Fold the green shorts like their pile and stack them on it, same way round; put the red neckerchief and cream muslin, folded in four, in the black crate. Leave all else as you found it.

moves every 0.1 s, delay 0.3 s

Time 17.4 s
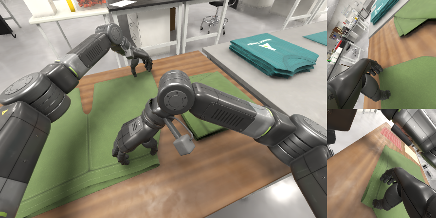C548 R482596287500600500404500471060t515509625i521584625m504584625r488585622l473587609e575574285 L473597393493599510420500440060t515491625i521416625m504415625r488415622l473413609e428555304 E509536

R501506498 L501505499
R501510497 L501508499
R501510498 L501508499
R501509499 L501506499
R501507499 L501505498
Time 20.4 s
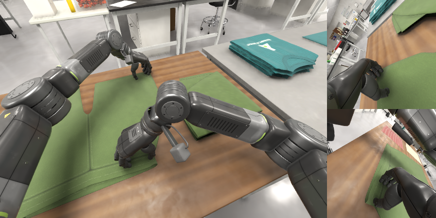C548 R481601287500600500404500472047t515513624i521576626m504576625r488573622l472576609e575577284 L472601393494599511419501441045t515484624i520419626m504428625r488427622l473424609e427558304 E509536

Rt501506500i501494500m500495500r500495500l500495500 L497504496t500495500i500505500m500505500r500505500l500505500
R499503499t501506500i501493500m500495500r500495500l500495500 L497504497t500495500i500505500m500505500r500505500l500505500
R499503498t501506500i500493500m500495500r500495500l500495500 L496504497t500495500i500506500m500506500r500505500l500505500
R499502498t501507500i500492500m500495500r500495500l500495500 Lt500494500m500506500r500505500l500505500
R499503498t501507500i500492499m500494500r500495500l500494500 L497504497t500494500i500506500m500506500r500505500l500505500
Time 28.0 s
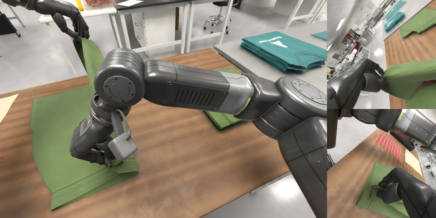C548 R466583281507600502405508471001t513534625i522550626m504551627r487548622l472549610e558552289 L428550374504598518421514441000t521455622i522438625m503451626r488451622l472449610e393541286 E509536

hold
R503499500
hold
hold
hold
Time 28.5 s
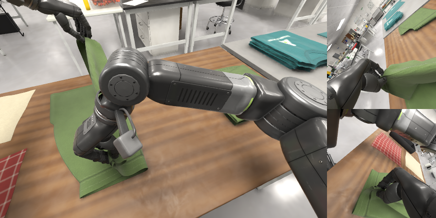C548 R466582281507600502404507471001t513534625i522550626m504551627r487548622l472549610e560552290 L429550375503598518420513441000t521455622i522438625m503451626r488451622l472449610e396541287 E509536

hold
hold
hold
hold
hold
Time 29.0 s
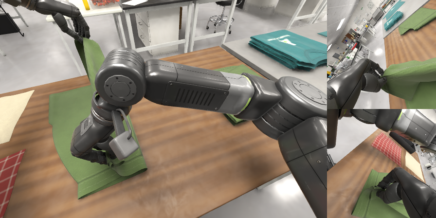C548 R466582281507600502405507471001t513534625i522550626m504551627r487548622l472549610e560552290 L428550374503598518421513441000t521455622i522438625m503451626r488451622l472449610e395541287 E509536

hold
R501499499
R501499499 L501499498
R500500499e498496500 L497500497501500499500
R498500498501500499500e497491500 L492502496501500498500
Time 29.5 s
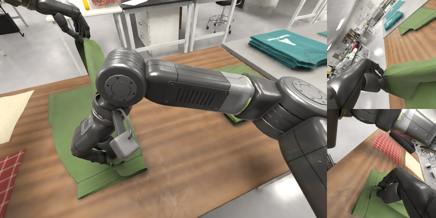C548 R466582281507600502404507471001t513534625i522550626m504551627r487548622l472549610e559552290 L428550374503598518420513441000t521455622i522438625m503451626r488451622l472449610e395541287 E509536

R496501498501500497500e494487500 L486504494502500497500
R495502498501500497500e491487500 L482507492503500496500
R494503499501500496500e490487499 L479510490504500495500
R494503498501500496500e488487499 L477513490504500495500
R494503498502500496500e487485498 L477514490505500494500
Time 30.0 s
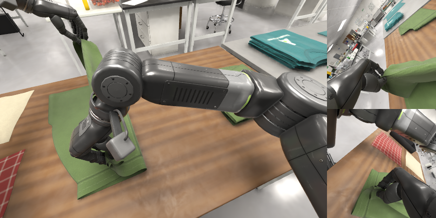C548 R465583281509600503405509471001t513534625i522550626m504551627r487548622l472549610e558549290 L425551373506598519421516441000t521455622i522438625m503451626r488451622l472449610e392543285 E509536

R494504498502500496500e487487498 L478516490504500494500
R495503498502501496500e487487498 L479515490504500494500
R496504498501501496500e488488498 L481517491504500495500
R497504498501500496500e488487497 L482518492504500495500
R497504498501500496500e488489497 L483517492504500495500
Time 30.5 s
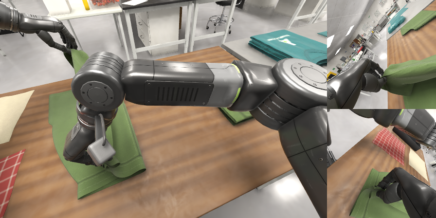C548 R462585281516599505406516471001t513534625i522550626m504551627r487548622l472549610e553542289 L414558369515595526423528443000t521455622i522438625m503451626r488451622l472449610e383550275 E509536

R497504497501500497500e489495498 L484518491503500495500
R497505497501500497500e490497498 L485521492503500495500
R497504498501500497500e490498498 L486522493503500496500
R498505498501500497500 L487523493503500496500
R498505498501500497500 L487524493503500496500
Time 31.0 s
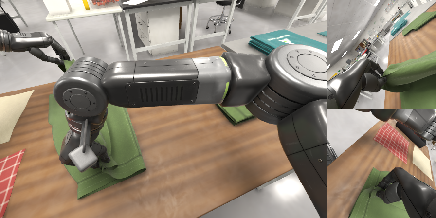C548 R460588280523597507407524472001t513534625i522550626m504551627r487548622l472549610e548536288 L405568365524591533426539445000t521455622i522438625m503451626r488451622l472449610e376556265 E509536

R498505498501500498500 L488524494503500496500
R499504498501500498500 L490523495502500497500
R500504498501500498500 L492520495502500497500
R500503498501500498500 L495515496502500498500
L497510497
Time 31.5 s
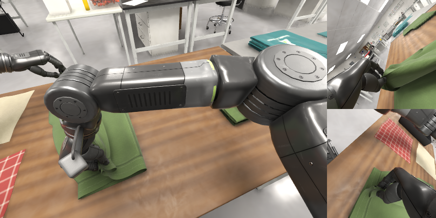C548 R458591280527596508408528472001t513534625i522550626m504551627r487549622l472549610e545536288 L399580363529588537429546447000t521455622i522438625m503452626r488451622l472449610e373560259 E509536

R501500499 L499504498501500499500t500469481
hold
hold
hold
L501499499
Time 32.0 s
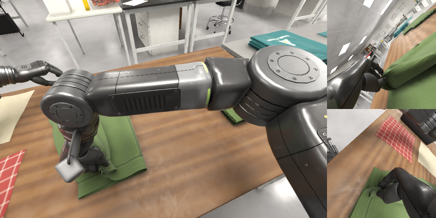C548 R458592280529595509409531473001t513534625i522550626m504551627r487549622l472549610e543537288 L396587362533586540430550449000t521454622i522437625m503452626r488451622l472449610e373562257 E509536

hold
L502499499
L502499499
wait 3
R500500498 L500500498
R500501498 L499502498
R500502498 L498505498
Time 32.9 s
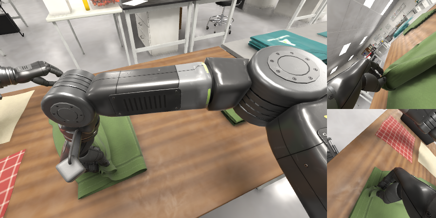C548 R458592280529595509409531473001t513534625i522550625m504551627r487549622l472549610e543537288 L396588362533586540431550449000t521454622i522437625m503452626r488451622l472449610e373562257 E509536

R500503498 L497508497
R500504498 L497510496
R500505498 L496511496
R500504497501500499500 L496510497
R500504497 L497509497
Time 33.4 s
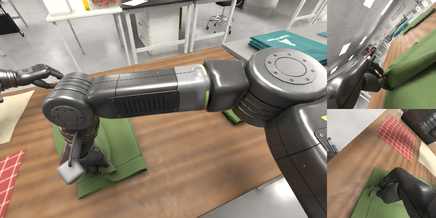C548 R458594279529595509409531473001t513534625i522550625m504551627r487549622l472549610e542538288 L395592361533586540431550449000t521454622i522437625m503452626r488451622l472449610e372563257 E509536

R500502498 L498506497
R500502499 L498504498
L499501498
hold
hold
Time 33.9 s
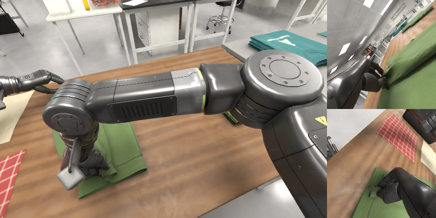C548 R457596279530595509409532473001t513534625i522550625m504551627r487549622l472549610e542538288 L393596361533586540431550449000t521454622i522437625m503452626r488451622l472449610e372564256 E509536

L501498499
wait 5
Rt507544477
Rt506540481i497479489m501488493r500501500l500502500 L501498499t499474485i498519493m502509494r500499500l500498500
Rt504522492i499496498m500499497r500507500l499508501 Lt496491495i499511497m501499498r500493500l499493500
Rt502503499i499509500m501510500r500512500l500513500 Lt493510502i499503500m499488501r500485501l499487501
Rt502496500i499510499m502512500r501509500l500513500 Lt492516503i500501500m499487500r500490500l500488500
Rt502493500i500511499m502510499r501509499 Lt491518503m499485500r500493499
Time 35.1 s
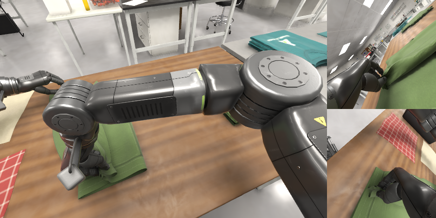C548 R457597279530595509409532473001t513534625i522550626m502551627r487550622l472550610e541538288 L393596361533586540431550449000t523454621i521437625m506452625r488450622l472448609e372564256 E509536

Rt501492500i500509499m501505499l501505499 Lt495512502i500498500r500497499l501497499
Rt500497500i500503500m500501499r500503500 Lt499503500i500499500m499497500
Rt500500501 Lm500501501l500499500
Rt500504500i500501501r500498500l500498500 Lt501498500
Rt501512497i500497499m500497499r500496500l500496500 Lm500501500
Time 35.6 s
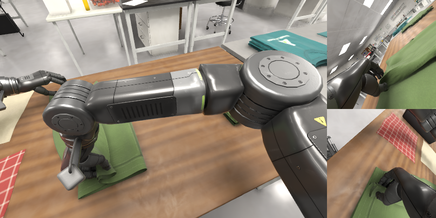C548 R457597279530595509409532473020t515529624i521565625m505565625r488564621l472565609e541538288 L393596361533586540431550449021t514472625i521437625m504435625r488437621l472435609e372564256 E509536

Rt502519494i500492498m500495499r500496500
Rt501512496i500494498m500496499
Rt500503500i500498500m500499500l500499500
Rt500499501i500500501r500499500l500498500
Rt499497501i500501500r500498500
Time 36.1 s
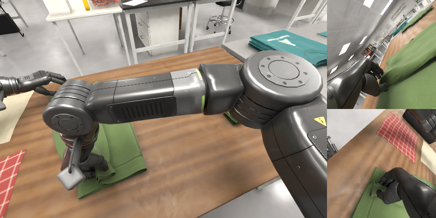C548 R457597279530595509409532473006t516540622i521562624m504562624r488561622l473562609e541538288 L393596361533586540431550449018t515470625i521437625m504437625r487436622l472434609e372564256 E509536

Rm500499500l500498500
Rt499497501r500498500
Rt500498501i500500501
Rt500498501
hold
R501499499500500501500m500500501
R500499499t500498500i500501500m500501501r500502500l500502500 L500497499499500501500
R499499498500500502500t500495500i500502500m500503500r500506500l500505500 L500496498
R497499497499500502500t500493500i500503500m500505500r500508500l500508500 L499495498499500502500
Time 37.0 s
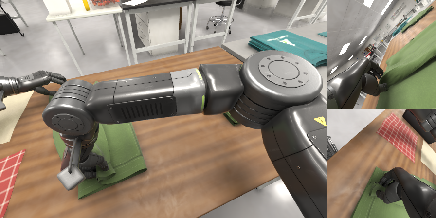C548 R457597279530595509409531473010t515536624i521562625m504560625r488557622l473559609e542538288 L393596361533586540431550449018t515470625i521437625m504437625r487436622l472434609e372564256 E509536

R496499497499500503500 L497495497498500503500
R495500497499500504500 L496494497498500503500
R494500496499500505500 L496493497498500503500
R494500496498501505500 L496493497498500503500
R494500496498500505500 L496493497497500504500
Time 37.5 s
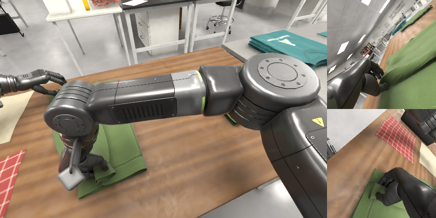C548 R455597278526596508408527472021t515529624i521565625m504565625r488565622l473568609e542540288 L391595360530588537429546447018t515470625i521437625m504437625r487436622l472434609e372563256 E509536

R494500496499500505500 L496493497497500504500
R494500496499500505500 L496492497498500503500
R494500496499500505500 L496493497498500503500
R494500496498500505500 L496493497498500503500
R494500496499500505500 L497493497498500503500
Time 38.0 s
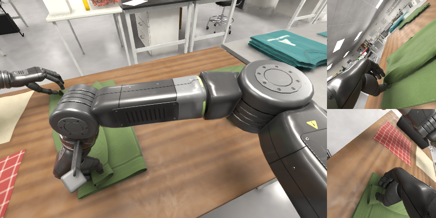C548 R452597277519598506406520472021t515529624i521565625m504566625r488566622l473568609e542542288 L389593359525591534427540445018t515470625i521437625m504437625r487436622l472434609e372562257 E509536

R495500497499500504500 L497494497498500503500
R497499497499500503500 L497495498
R498499498 L499496498499500502500
R499499498500500501500
R500499499
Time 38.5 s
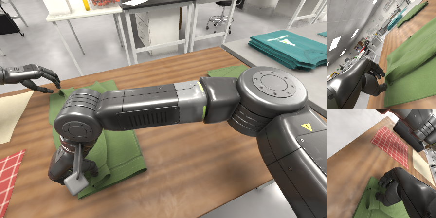C548 R448598275511599503405511472021t515529624i521565625m504566625r488566622l473568609e543546289 L386590358520593530425535444018t515470625i521437625m504437625r487436622l472434609e372560258 E509536

hold
R501499499
hold
R501498499500500501500t500494500i500506500m500505500r500506500l500506500 L501498498499500500500t500505500i500495500m500495500r500495500l500495500
R501496499500500502500t500488500i500511500m500511500r500511500l500511500 L502496496498500502500t500511500i500489500m500489500r500489500l500489500
R501494500499500503500t500484500i500515500m500515500r500515500l500514500 L505494493496500504500t500515500i500484500m500485500r500488500l500485500
R501492501499500504500t500486500i500513500m500514500r500513500l500513500e505500501 L507492489495500506500t500517500i500483500m500483500r500487500l500483500
R501490502498500505500e506500501 L509491487493501507500t500516500i500485500m500485500r500485500l501487499
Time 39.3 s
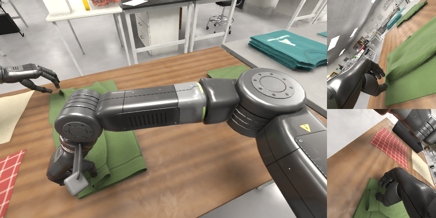C548 R448598275509600503405510472028t515526624i521569625m504568625r488569622l473571609e544546289 L386590358519594529424533443024t515473625i521434625m504434625r487433622l472431609e373560258 E509536

R501489502498500506500i500504500 L511490486492501508500m500490500r500488500
R501489502498500507500m500501500 L513491486491501509500l500497499
R501491503498500508500 L513493487490500510500r500497500l500499500
R501492504498500508500 L514494489489500510500
R501495504498500509500e511508501 L516496491489500510500l500499500
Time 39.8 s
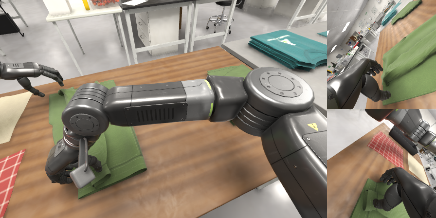C548 R447594276501600500404501472059t515510624i521584626m504584625r488584622l473587609e548547290 L389587352509598518421518441068t514495625i521412626m504412625r487412622l473411609e372557257 E509536

R503496506497500510500e515506501 L520498493489500511500
R507497508497500511500e519509501 L526499496489500511500e510496520
R510497510497500511500 L532498499489500511500e514497526
R512498511497500511500 L536498502489500511500e517495528
R513498512497500510500 L537500503489499510500e520497530
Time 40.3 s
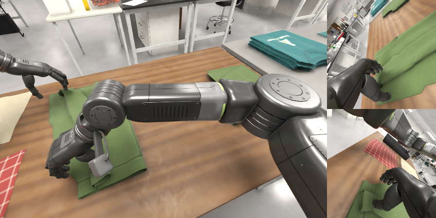C548 R447591279486599496405485472060t515509624i521584626m504584625r488584622l473587609e555551290 L396586347491600499420492440070t514496625i521411626m504411625r487410622l472409609e375556263 E509536

R514499511497500510500 L536500503490499509500
R513499510497500509500 L532502503492499508500
R510501508497500508500 L526504502494500507500
R508505506498500506500 L520509501495500505500
R506510504499500505500 L514516500497500503500
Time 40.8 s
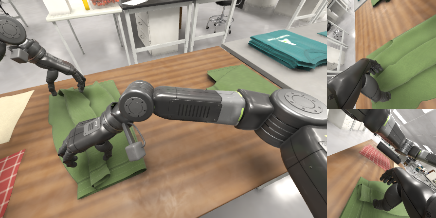C548 R452590284470595491409469473060t515509624i521584626m504584625r488584622l473587609e564560289 L411586347475595482424470443070t514496625i521411626m504411625r487410622l472409609e382554274 E509536

R505511502 L509519499498500502500
R503510501499500502500 L506516499499500502500
R502506500 L504510499
R502503499500500501500
hold
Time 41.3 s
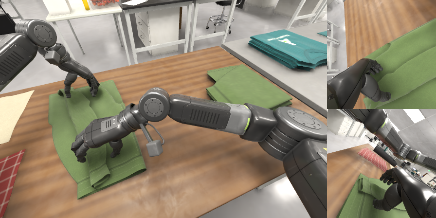C548 R455594287460591488413458474060t515509624i521584626m504584625r488584622l473587609e570571287 L420593348467591475427459446070t514496625i521411626m504411625r487410622l472409609e387556281 E509536

hold
hold
R499499499 L499499498
R497499498 L496499497
R495500497 L493499496500501501500
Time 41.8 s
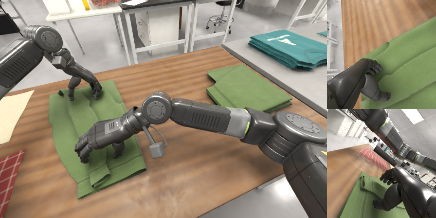C548 R455596287459590488413457474060t515509624i521584626m504584625r488584622l473587609e570573286 L421595348467591475427458446070t514496625i521411626m504411625r487410622l472409609e388557281 E509536

R493500496 L490499495
R491500495 L488499494
R489499495500500499500 L486499493
R489499494e489494503 L485499493
R489499495 L485499493
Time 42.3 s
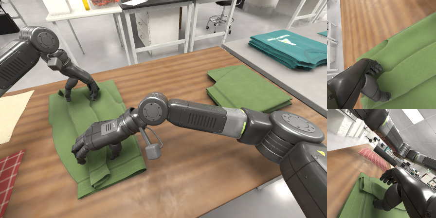C548 R453596287459590488413457474060t515509624i521584626m504584625r488584622l473587609e568573287 L417595347466591475427458446070t514496625i521411626m504411625r487410622l472409609e386557279 E509536

R490499494 L485499493
R490499494 L485498492
R489498494e489495502 L485498492
R488498494e489492502 L485498493
R489499495e489490502 L485498493
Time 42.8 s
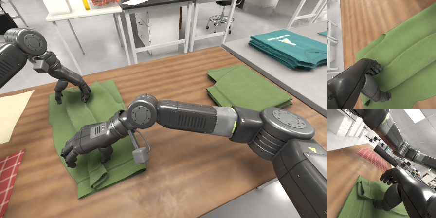C548 R447596284460591488413458474060t515509624i521584626m504584625r488584622l473587609e562570288 L409595344466591475427458446070t514496625i521411626m504411625r487410622l472409609e382557274 E509536

R489499494e489491502 L485498493
R490499495e490494501 L486499493
R491499495 L488499494
R494499496 L492498496
R496499497 L494498497
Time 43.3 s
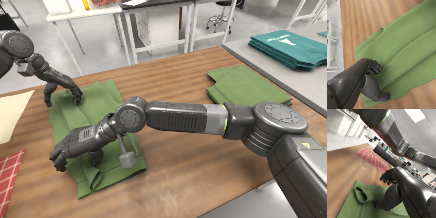C548 R441596282460591488413458474060t515509624i521584626m504584625r488584622l473587609e557566289 L401595341466591475427458446070t515496625i521411626m504411625r487410622l472409609e379556270 E509536

hold
L499499498
hold
hold
hold
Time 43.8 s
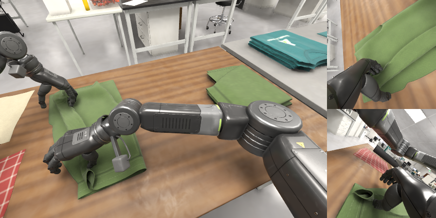C548 R439596281460591488413458474060t515509624i521584626m504584625r488584622l473587609e555566289 L398595340466591475427458446070t514496625i521411626m504411625r487410622l472409609e378556268 E509536

R499499498 L499498498
R497499497 L497498497
R495499496500500501500 L493499496
R493498496 L490499495
R492499496 L487499494
R490499495 L486498493
R490499494 L485499492
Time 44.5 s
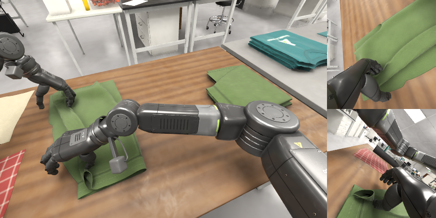C548 R437596280460591488413458474060t515509624i521584626m504584625r488584622l473587609e554566289 L396595339466591475427458446070t514496625i521411626m504411625r487410622l472409609e377556267 E509536

R490499494 L484498492
R490499494 L485498493
R490499495 L485499493
R490499495 L485499493
R490499495t500500501 L485499493
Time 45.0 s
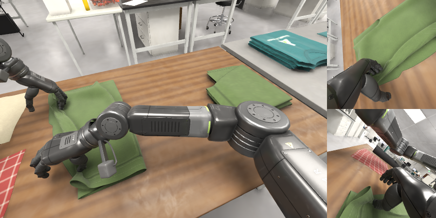C548 R431596278460591488413458474060t515509624i521584626m504584625r488584622l473587609e549566289 L388595335466591475427458446070t514496625i521411626m504411625r487410622l472409609e374556263 E509536

R490499494 L485498493
R490498494e488496499 L485499492
R490498495e488496499 L485498492
R490498495 L486499493
R491499495t500500499 L487498494
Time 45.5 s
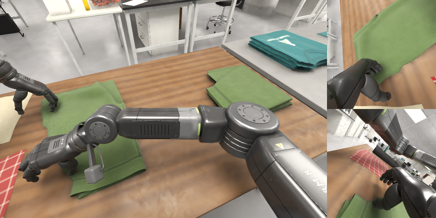C548 R426596276459591488413458474060t515509625i521584626m504584625r488584622l473587609e543565288 L380595332466591475427458446070t514496625i521411626m504411625r487410622l472409609e373555259 E509536

R492499495 L488498494
R494499496 L491498495
R497499497 L494499496
R499499498
hold
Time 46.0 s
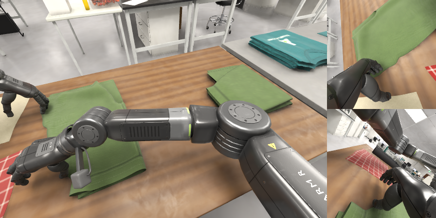C548 R421596274459591488413458474060t515509624i521584626m504584625r488584622l473587609e539564287 L373595330466591475427458446070t514496625i521411626m504411625r487410622l472409609e371555256 E509536

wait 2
R501497499 L501496499
R501493499501500501500e498494497 L501492498501500500500e500494499
R501487498e498488495 L501486498e501490499
R501481498501500500500e497482492 L500479498e502485499
R501478498e497481491 L501477498e504484502
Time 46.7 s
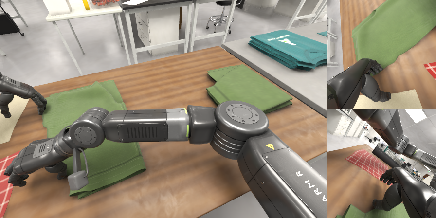C548 R421596274459591488413458474060t515509624i521584626m504584625r488584622l473587609e539563287 L372595329466591475427458446070t514496625i521411626m504411625r487410622l472409609e371554256 E509536

R501473499e497478490 L501472499501500500500e504483503
R501472499e497477490 L501472499e505482503
R501473499e497477490 L501473499e505480502
R501476499e497478490 L501475499e505479502
R501477499e497479490 L501476499e505479502
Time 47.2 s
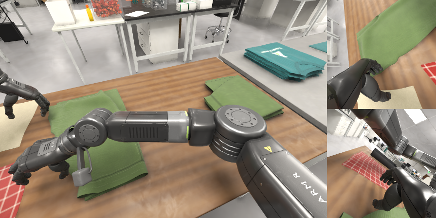C545 R422597280459591489413458474060t515509624i521584626m504584625r488584622l473587609e539564290 L373596336466591476427459446070t514496625i521411626m504411625r487410622l472409609e374558263 E509536

R501477499e496479491 L501477499e505479502
R501476499e496478491 L501476499e505479502
R501476499e496478492 L501475499e505479502
R501476499e496479492 L501477499e505479502
R501476499e496478492 L501477499500500500500e505478502
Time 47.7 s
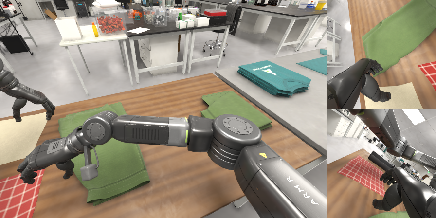C541 R423599288459591489413458474060t515509624i521584626m504584625r488584622l473587609e540568293 L375598343466591476427459446070t514496625i521411626m504411625r487410622l472409609e377562270 E509536

R501475499e496476493 L501475499e505478502
R501476499e496477493 L502476499e505479502
R501476499e496478494 L501475499e505479502
R501476499e496478494 L501476499e505479502
R501476499e496478494 L501476499e505478502
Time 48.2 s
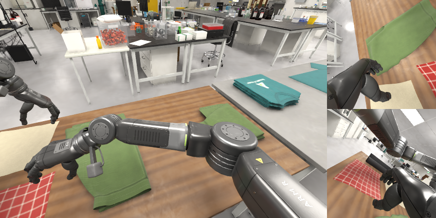C538 R424602295459591489413458474060t515509624i521584626m504584625r488584622l473587609e541570296 L376601350466591476427459446070t514496625i521411626m504411625r487410622l472409609e380565278 E509536

R501476499e496477495 L501476499e504478502
R501477499e496478495 L501477499e504479503
R501477499e496477496 L501476499499500500500e505479503
R501477499e496478496 L501477499e505480503
R501481499e496480496 L502481499e504483502
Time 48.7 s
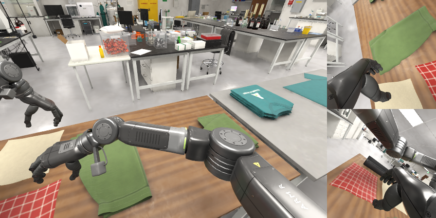C537 R425603299459591489413458474060t515509624i521584626m504584625r488584622l473587609e541572297 L376602355466591476427459446070t515496625i521411626m504411625r487410622l472409609e383567283 E509536

R501486499e497485497 L502486499e503488501
R501492499499500500500e497492498 L501492498e503495502
R501497498
hold
L501498499
